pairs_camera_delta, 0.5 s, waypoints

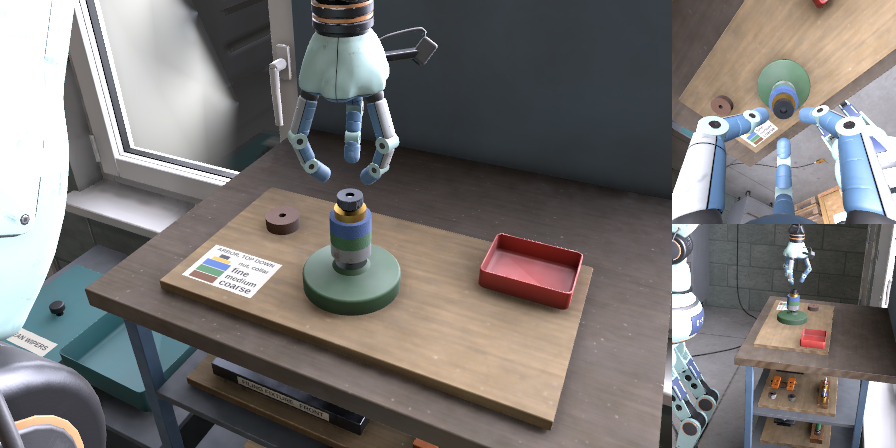R 13 -67 656, 4 83 56, -19 55 -81, 40, tips 0 -28 146, 25 14 147, -25 14 147. Base. Camera 494, -3 -83 -55

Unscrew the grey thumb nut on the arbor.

position x=+1 y=+34 z=+22 rotation rx=-0.1 ry=-0.1 rz=+0.0 grip=-10 thumb thumb_x=+0 thumb_y=+4 thumb_z=+0 index index_x=-6 index_y=-3 index_z=+0 middle middle_x=+6 middle_y=-3 middle_z=+0 | base forward=+0 left=+0 turn_left=+0.0
